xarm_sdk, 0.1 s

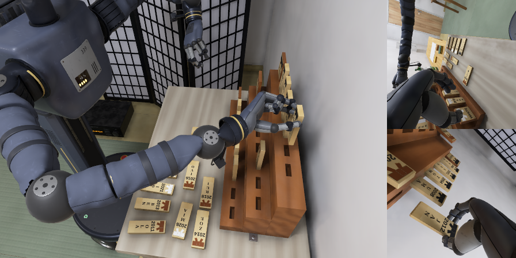R 753 -12 1120, 97 24 -1, -24 97 1, 30, tips 15 25 124, 23 70 125, 6 70 125, -10 43 56, -22 42 51. L 407 303 997, 54 -6 -84, 10 99 0, 44, tips 15 -17 124, 24 -76 125, 7 -76 125, -9 -40 66, -21 -39 59. Base. Camera 708 -489 1585, -27 60 -76, 93 36 -5
right.set_servo_cartesian([753.5, -11.9, 1120.1, 122.1, 89.4, 135.9])
right.set_gripper_position(267)
right.move_thumb(14.6, 24.9, 123.9)
right.move_index(23.3, 69.9, 125.0)
right.move_middle(5.8, 70.2, 124.6)
right.move_ring(-10.4, 43.0, 55.9)
right.move_little(-22.1, 42.0, 50.9)
left.set_servo_cartesian([407.5, 303.2, 997.4, -179.9, 32.6, 174.3])
left.set_gripper_position(389)
left.move_thumb(15.2, -17.1, 124.3)
left.move_index(24.2, -75.8, 125.1)
left.move_middle(6.6, -76.3, 125.2)
left.move_ring(-9.5, -40.4, 65.6)
left.move_little(-21.0, -39.1, 59.2)
base.move(0.0, 0.0, 0.0)

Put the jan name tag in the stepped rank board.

right.set_servo_cartesian([754.0, -12.7, 1100.5, 127.1, 89.4, 140.8])
right.set_gripper_position(136)
right.move_thumb(17.5, 52.9, 114.3)
right.move_index(21.7, 54.4, 120.8)
right.move_middle(5.5, 57.2, 120.3)
right.move_ring(-10.2, 42.4, 56.0)
right.move_little(-21.4, 41.2, 50.8)
left.move_thumb(15.2, -16.8, 124.3)
left.move_index(24.2, -76.2, 125.1)
left.move_middle(6.6, -76.2, 125.2)
left.move_ring(-9.5, -40.2, 65.0)
left.move_little(-21.1, -39.5, 58.8)
base.move(0.0, -0.1, 0.0)
